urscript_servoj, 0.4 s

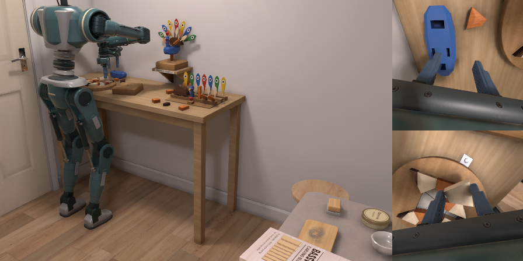R joints 76 14 -104 114 -109 80 -31, 293 5 88, -1 0 -100, -72 -70 1, 45. L joints 74 31 -90 81 -102 80 -55, 517 161 91, -1 0 -100, -97 26 1, 56. Torso joints 478. Base. Camera -1414 -1844 643, 78 52 -36, 56 -83 0
servoj([1.3314, 0.2412, -1.8205, 1.9880, -1.9028, 1.3953, -0.5344]) # right
rq_move(150) # right
servoj([1.2964, 0.5492, -1.5769, 1.4053, -1.7763, 1.3916, -0.9587]) # left
rq_move(125) # left
set_torso([0.478])
set_base([0.000, 0.000, 0.0000])

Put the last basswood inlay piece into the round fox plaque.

servoj([1.2872, 0.1240, -1.8311, 1.8623, -1.9258, 1.3780, -0.5320]) # right
rq_move(156) # right
set_base([0.000, 0.000, -0.0001])
